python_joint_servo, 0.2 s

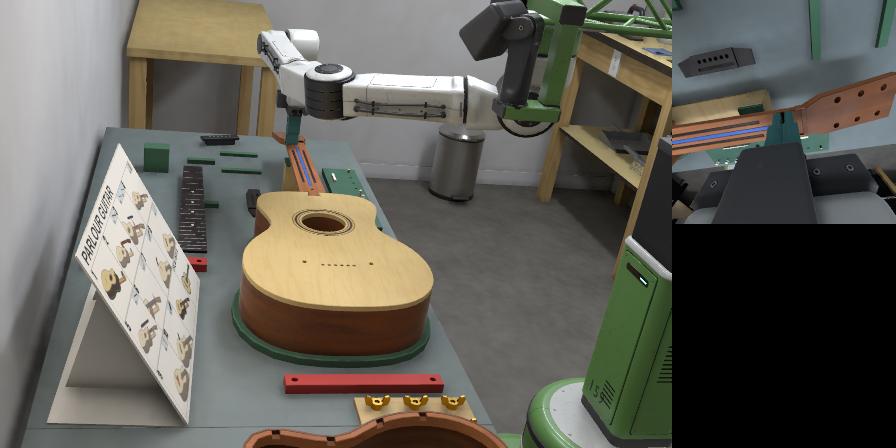R joints 16 82 83 67 -80 -93 -83, 688 -467 985, 0 0 -100, 0 -100 0, 4. Torso joints 446. Base. Camera 969 1391 1624, -20 -89 -41, -98 16 12
arm.servo_j([0.280, 1.429, 1.454, 1.176, -1.395, -1.624, -1.447])
arm.gripper.move(0.004)
torso.move(0.446)
base.move(0.000, 0.000, 0.000)

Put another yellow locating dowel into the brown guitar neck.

arm.servo_j([0.280, 1.429, 1.454, 1.175, -1.395, -1.624, -1.447])
arm.gripper.move(0.019)
